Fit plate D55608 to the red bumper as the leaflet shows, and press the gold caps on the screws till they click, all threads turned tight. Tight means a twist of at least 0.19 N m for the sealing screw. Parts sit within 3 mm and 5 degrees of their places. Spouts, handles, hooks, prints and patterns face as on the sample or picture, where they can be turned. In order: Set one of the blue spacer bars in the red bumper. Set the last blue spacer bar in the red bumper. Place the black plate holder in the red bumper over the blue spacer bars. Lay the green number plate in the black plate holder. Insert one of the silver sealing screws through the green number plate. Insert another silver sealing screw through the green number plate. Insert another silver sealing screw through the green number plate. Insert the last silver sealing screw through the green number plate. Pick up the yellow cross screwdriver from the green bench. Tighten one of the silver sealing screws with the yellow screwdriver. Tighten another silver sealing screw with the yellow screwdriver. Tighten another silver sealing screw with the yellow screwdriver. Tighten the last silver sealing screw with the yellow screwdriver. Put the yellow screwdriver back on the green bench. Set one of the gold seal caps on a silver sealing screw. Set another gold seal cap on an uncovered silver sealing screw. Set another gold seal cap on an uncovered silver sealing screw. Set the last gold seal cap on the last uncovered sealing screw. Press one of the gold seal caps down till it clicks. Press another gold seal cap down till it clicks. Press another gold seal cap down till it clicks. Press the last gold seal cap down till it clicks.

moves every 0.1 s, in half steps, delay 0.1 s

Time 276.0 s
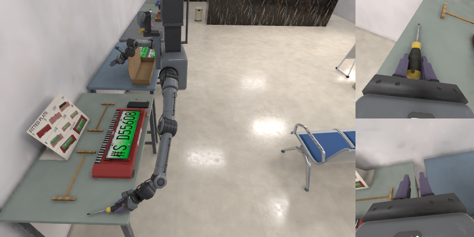C541 R355702673415553500500500600026e444679739 L423770381420558483480500598033e492690459

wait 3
L500492500500500500508
L500482500
L500466500
L500454500
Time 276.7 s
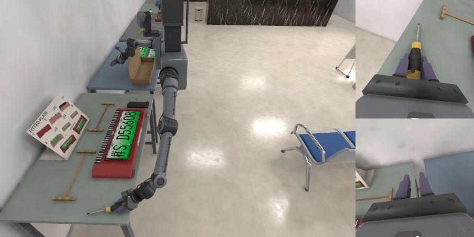C541 R355702673415553500500500600026e444679739 L423768381420558483480500598033e493687458

L501444498502498501500
L500438500505496503500
L499442502514490503500
L499452502526482506500
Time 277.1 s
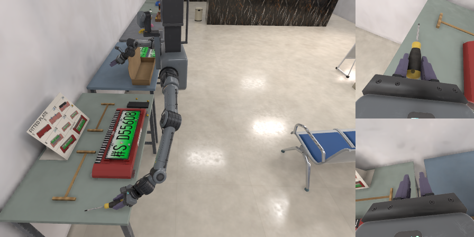C541 R355702673415553500500500600026e444679739 L423756381420557483478498597033e498674456

L496462503538472510500
L496470503548464511500
L498476504554460514500
L498478504557458515500
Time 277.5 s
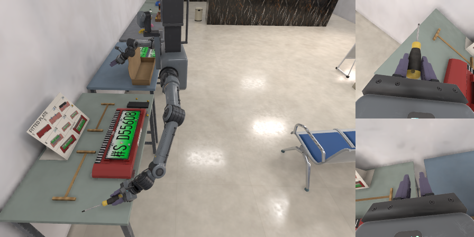C541 R355702673415553500500500600026e444679739 L423748382420557482460470587033e501665456

L497480505558458514500
L498480504558458514500
L498480504559456516500
L498480504559456516500
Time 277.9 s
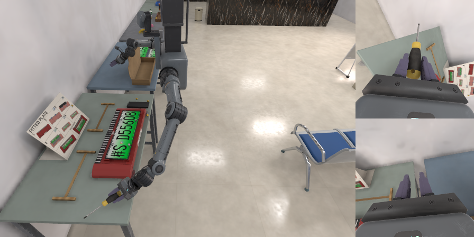C541 R355702673415553500500500600026e444678739 L422743383420557481442434549033e504661456

L497480505560458514500
L498480504560458514500
L498480504557456515500
L497480505557456515500
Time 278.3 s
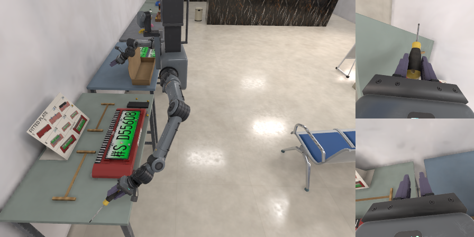C541 R355702673415553500500500600026e444679739 L422739384420556480444418494033e507658457

L498480504559458516500
L496480503559458516500
L498480504559458516500
L497480505558458518500
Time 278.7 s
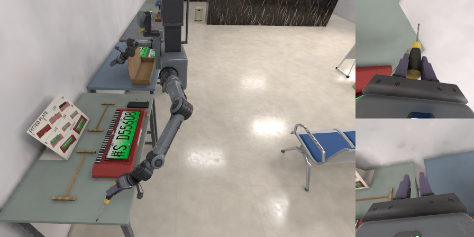C541 R355702673415553500500500600026e444679739 L421735385420556478464426442033e511656458

L498486504558458518500
L499490502559458516500
L499498502558458518500
L497506501555460516500
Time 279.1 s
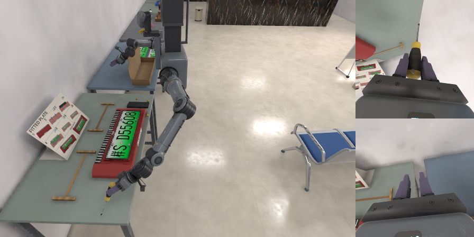C541 R355702673415553500500500600026e444679739 L421731385420555477497458409033e514656459

L499516502547466513500
L502522501536474509500
L508526502524482501500
L516526504516490490500
